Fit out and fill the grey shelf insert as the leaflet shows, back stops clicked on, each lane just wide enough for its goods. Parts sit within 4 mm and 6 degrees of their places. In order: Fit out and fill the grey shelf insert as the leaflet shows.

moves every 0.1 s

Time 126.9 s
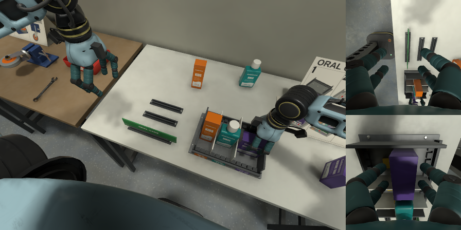C558 R573633309499600500464499407058t519463631i519537631m481537631r481463631e616554250 L451582332500600500538500592058t519537631i519463631m481463631r481537631e388545292 E522557

E468500
E440500
E421500
E423500
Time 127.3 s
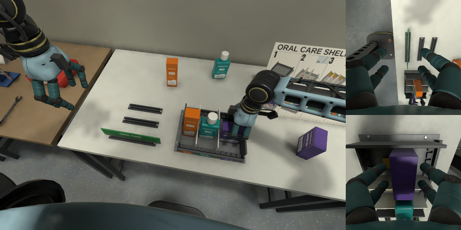C558 R554633324499600499487499401058t519463631i519537631m481537631r481463631e609554276 L429582317500600500515500599058t519537631i519463631m481463631r481537631e377545265 E508557

E446500
R501500499
hold
hold
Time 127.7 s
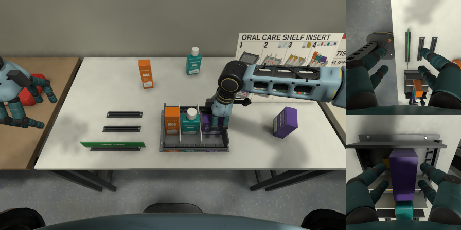C558 R540633331499600499501499400058t519463631i519537631m481537631r481463631e602554291 L418582307500600500501500600058t519537631i519463631m481463631r481537631e374545247 E500557

hold
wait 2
R500492499t500494500i500506500m500506500r500494501
R502482499500501500500t500482500i500518500m500518500r500482501e501489500
R509468499500502500500t500476500i500525500m500525500r500476500
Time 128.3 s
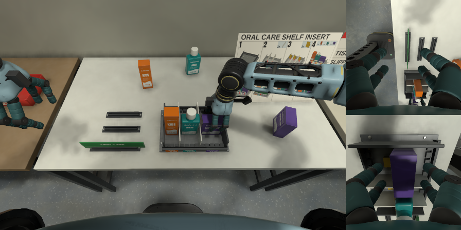C558 R540630331499600499501499400078t519452632i519546632m481546632r481453632e602553291 L418582306500600500501500600058t519537631i519463631m481463631r481537631e373545247 E500557

R520460500500503500500
R538465500500505500500
R555476501500507500500
R567488501500508499500
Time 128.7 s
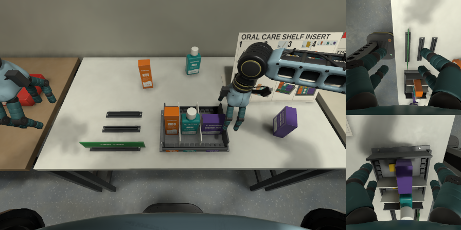C558 R550620331499600500496500400107t519438631i519562632m481562632r481439631e609548284 L418582306500600500501500600058t519537631i519463631m481463631r481537631e374545247 E500557

R573495502500509499500
R574498501500509499500e527499462
R574499501500509499500
R573499501500509499500
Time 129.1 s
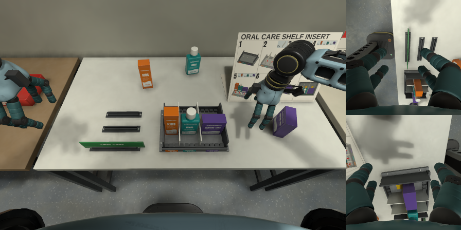C557 R575619332499600500485500401108t519438631i519562632m481562632r481438631e618548272 L418582307500600500501500600058t519537631i519463631m481463631r481537631e373545247 E500557

R573499501500509499500
R573499501500509499500
R574499501500509499500
R573499501500509499500
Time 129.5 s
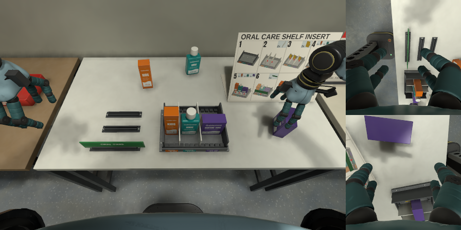C557 R599619333499600500475500403108t519438631i519562632m481562632r481438631e623549262 L418582307500600500501500600058t519537631i519463631m481463631r481537631e373545247 E500557

R571501501500509499500
R561508501500508499500
R548516500500507499500
R530520500e500502502
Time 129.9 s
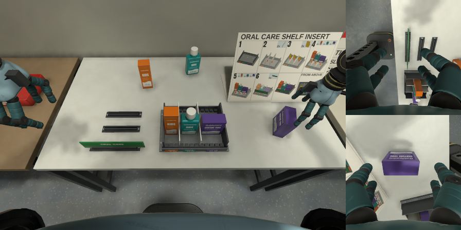C557 R618622333499600499467499406108t519438631i519562632m481562632r481438631e624550259 L418582307500600500501500600058t519537631i519463631m481463631r481537631e373545247 E500557

R515519500e499500504
R505513500
R501506499501500499500
hold
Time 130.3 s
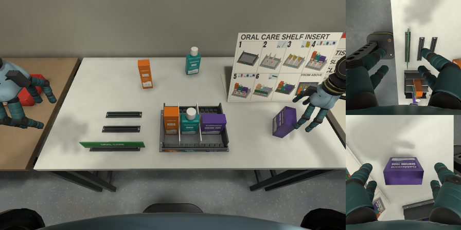C557 R620626333499600500466499406108t519438631i519562632m481562632r481438631e624551259 L418582307500600500501500600058t519537631i519463631m481463631r481537631e373545247 E500557

hold
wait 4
R499499500
hold
hold
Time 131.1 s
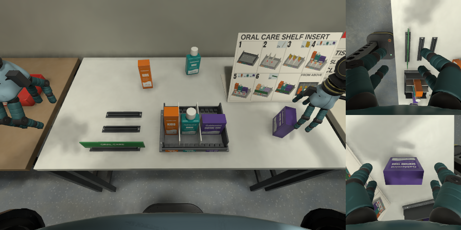C557 R620626333500600500466500406108t519438631i519562632m481562632r481438631e624551259 L418582307500600500501500600058t519537631i519463631m481463631r481537631e373545247 E500557

R499500499
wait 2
R499505499
R499511498
R499518498
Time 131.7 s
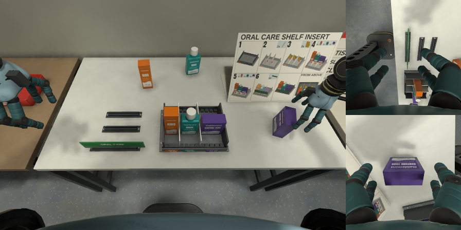C557 R620628333500600500466500406108t519438631i519562632m481562632r481438631e624551260 L418582307500600500501500600058t519537631i519463631m481463631r481537631e373545247 E500557

R500522498
R500521499
R500517499
R500510499
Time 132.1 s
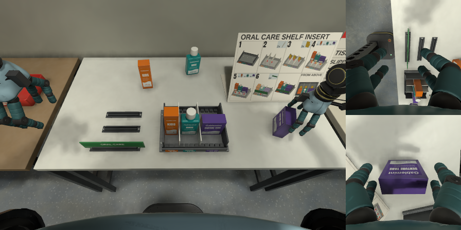C557 R620635333500600500466500406108t519438631i519562632m481562632r481438631e623552261 L418582307500600500501500600058t519537631i519463631m481463631r481537631e373545247 E500557

hold
hold
hold
Rm500497500r500505500
Rm500494501r500508501
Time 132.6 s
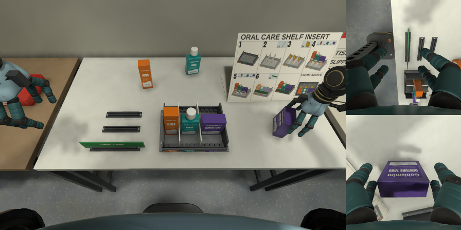C557 R620636333500600500466500406108t519438631i519562632m481562632r481439631e623553262 L418582307500600500501500600058t519537631i519463631m481463631r481537631e373545247 E500557

Rr500508501
Rm500494501r500508501
Rm500494500r500507500
Rr500506500
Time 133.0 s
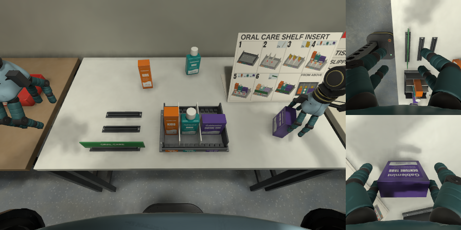C557 R620636333500600500466500406108t519438631i519562632m481555633r481448632e623553262 L418582307500600500501500600058t519537631i519463631m481463631r481537631e373545247 E500557

Rm500495500r500506500
Rm500495499r500507499
Rm500494499
R499499499
hold
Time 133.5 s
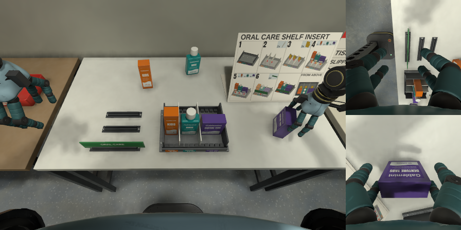C557 R620636333500600500466500406108t519438631i519562632m481553631r481450631e623553262 L418582307500600500501500600058t519537631i519463631m481463631r481537631e373545247 E500557

hold
Rm500487501r500513500
hold
Rm500487501
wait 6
R499490499
R497480497500501500500
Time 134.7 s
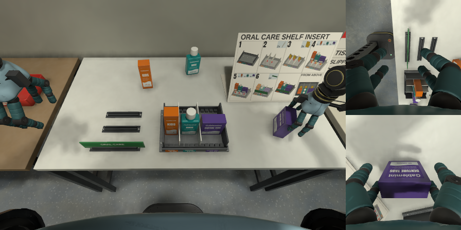C558 R620635333500600500466500406108t519438631i519562632m481552630r481451630e623553262 L418582307500600500501500600058t519537631i519463631m481463631r481537631e373545247 E500557

R489466492500505500500
R479456485500510500500
R464454476500517500500
R453458468500522500500
